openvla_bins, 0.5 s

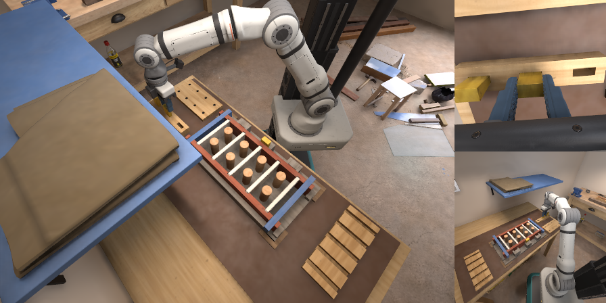R -227 -173 787, 0 49 87, 69 63 -36, 29. Base. Camera 683, -1 -49 -87

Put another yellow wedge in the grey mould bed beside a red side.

140 114 96 128 128 128 1 128 128 128
